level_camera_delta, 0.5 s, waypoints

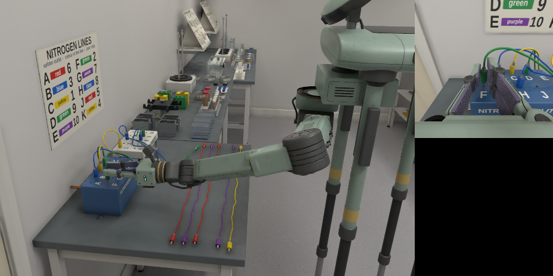R -289 537 1025, -99 5 13, 13 0 99, 12. Base. Camera 1443, 0 38 92, 100 -1 0

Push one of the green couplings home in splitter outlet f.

R499513500500500500488 B500500500
